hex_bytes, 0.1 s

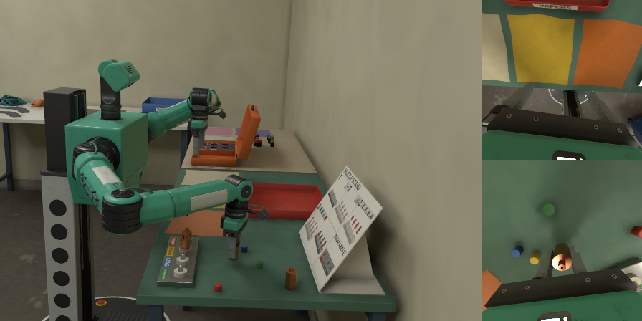R 13 669 1394, 0 100 0, -28 0 -96, 32. L -146 474 1919, 0 100 0, -10 0 -100, 110. Base. Camera 713, 1 26 97, 100 -5 0

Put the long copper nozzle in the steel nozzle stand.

78A880804800800800FDA800800800800800800000800800800
